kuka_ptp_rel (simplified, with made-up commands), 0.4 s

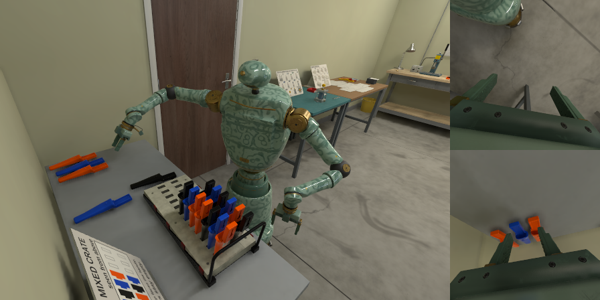R joints 66 92 -68 90 -121 49 -160, 507 -646 861, 53 -25 -81, 42 91 0, 52. L joints 9 55 -31 116 70 -94 68, 339 327 627, 0 0 -100, 0 100 0, 110. Torso joints 228. Base. Camera 1214 407 1515, -77 -39 -49, -48 87 6

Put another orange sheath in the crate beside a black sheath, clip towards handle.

R: PTP_REL {A1 0.03, A2 0.10, A3 0.04, A4 0.28, A5 -0.25, A6 0.14, A7 0.21}
L: PTP_REL {A1 -0.10, A2 0.07, A3 0.07, A4 -0.06, A5 -0.01, A6 0.22, A7 -0.18}
SET_base({forward -0.2, left -94.6, turn_left 2.51})
